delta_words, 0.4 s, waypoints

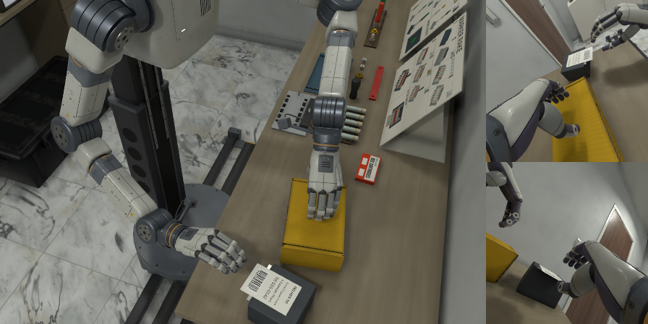R -18 884 501, 77 42 -48, 36 -91 -23, 40, tips 15 19 124, 21 74 125, 4 74 125, -12 75 121, -28 77 109. L 164 863 654, -6 100 -5, 4 5 100, 64, tips 15 -7 124, 21 -86 125, 4 -86 125, -13 -86 122, -27 -89 109. Base. Camera 986, 0 74 67, 100 0 0

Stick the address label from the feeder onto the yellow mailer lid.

R right 0 close 1t500500500i501500500m500500500r500500500l500499500 L left 24 down 32 away 6 tipaway 2 cw 8 tipright 4 open 1t500500500i500500500m500500500r500500500l500500500 B500500500
